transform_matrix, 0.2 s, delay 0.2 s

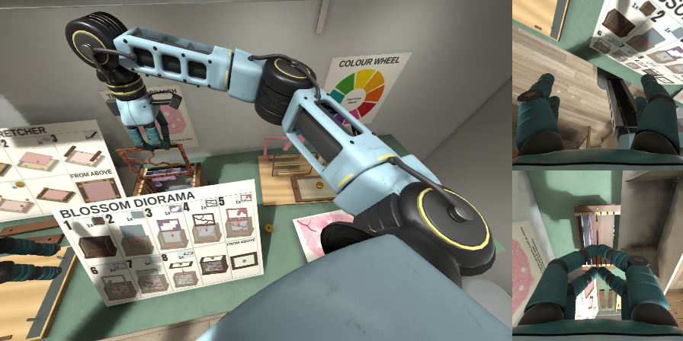R 538 -50 1085, -1 1 -100, -88 48 1, 0, tips 19 -5 129, 19 6 130, -19 6 130, -19 -5 131. L 338 218 1125, 0 0 -100, 0 -100 0, 112, tips 19 66 131, 19 -66 131, -19 -66 131, -19 66 131. Base. Head -36 51. Camera 115 -44 1402, 51 -38 -77, -59 -80 0
right matrix: -0.481 -0.877 -0.010 0.538 -0.877 0.481 0.010 -0.050 -0.004 0.013 -1.000 1.085; gripper: 0.000; thumb: 0.019 -0.005 0.129; index: 0.019 0.006 0.130; middle: -0.019 0.006 0.130; ring: -0.019 -0.005 0.131
left matrix: 1.000 0.000 -0.002 0.338 0.000 -1.000 -0.001 0.218 -0.002 0.001 -1.000 1.125; gripper: 0.112; thumb: 0.019 0.066 0.131; index: 0.019 -0.066 0.131; middle: -0.019 -0.066 0.131; ring: -0.019 0.066 0.131
base: 0.000 0.000 0.000
head: -0.635 0.885

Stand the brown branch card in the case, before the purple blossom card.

right matrix: -0.481 -0.876 -0.018 0.542 -0.877 0.481 0.013 -0.053 -0.003 0.022 -1.000 1.078; thumb: 0.019 0.018 0.114; index: 0.019 -0.033 0.098; middle: -0.019 -0.031 0.099; ring: -0.019 0.033 0.099
left matrix: 1.000 0.000 0.000 0.338 0.000 -1.000 0.000 0.218 0.000 0.000 -1.000 1.125
